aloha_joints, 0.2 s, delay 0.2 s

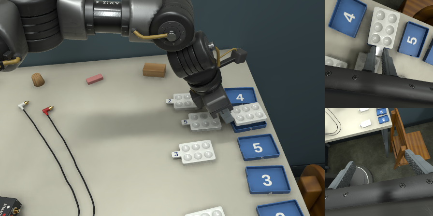R joints 96 32 -69 103 -65 20 -97, 522 -36 1161, 2 73 -68, 100 0 3, 110. L joints 77 78 -86 84 -56 -7 -79, 528 632 890, 42 4 -91, 12 -99 1, 14. Torso joints 729. Camera 384 170 1414, -1 69 -72, 100 -6 -7
[1.336, 1.355, -1.506, 1.463, -0.976, -0.116, -1.378, 0.13, 1.676, 0.558, -1.204, 1.805, -1.129, 0.353, -1.689, 1.00, 0.729]

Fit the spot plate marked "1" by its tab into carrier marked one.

[1.322, 1.352, -1.510, 1.461, -0.957, -0.117, -1.380, 0.00, 1.676, 0.558, -1.203, 1.805, -1.129, 0.353, -1.689, 1.00, 0.729]
